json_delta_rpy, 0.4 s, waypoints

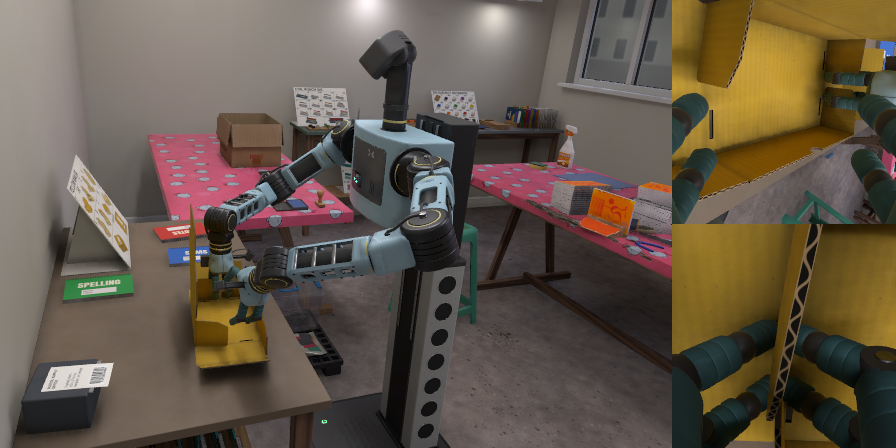R 482 -104 16, 1 0 -100, 1 100 0, 0, tips 19 -9 128, 19 4 127, -19 4 127, -19 -8 128. L 483 150 135, 21 -72 -66, 0 -67 74, 83, tips 19 49 131, 19 -50 131, -19 -50 131, -19 51 131. Base. Camera 704 1252 729, -36 -87 -34, -93 36 6

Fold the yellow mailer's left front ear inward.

{"right": {"position": {"x": 0.2, "y": 1.5, "z": 2.0}, "rotation": {"roll": 0.2, "pitch": 0.5, "yaw": 0.3}, "thumb": {"thumb_x": -0.4, "thumb_y": 20.1, "thumb_z": -12.3}, "index": {"index_x": 1.0, "index_y": -28.4, "index_z": -21.5}, "middle": {"middle_x": 1.0, "middle_y": -28.6, "middle_z": -21.3}, "ring": {"ring_x": 0.0, "ring_y": 32.3, "ring_z": -22.6}}, "left": {"position": {"x": -69.0, "y": -1.4, "z": -6.5}, "rotation": {"roll": 7.8, "pitch": 5.1, "yaw": -6.2}, "grip": 0.62, "thumb": {"thumb_x": 0.0, "thumb_y": -7.3, "thumb_z": 0.0}, "index": {"index_x": 0.0, "index_y": 7.7, "index_z": 0.0}, "middle": {"middle_x": 0.0, "middle_y": 7.9, "middle_z": 0.0}, "ring": {"ring_x": 0.0, "ring_y": -6.9, "ring_z": 0.0}}, "base": {"forward": 0.1, "left": -0.1, "turn_left": 0.0}}
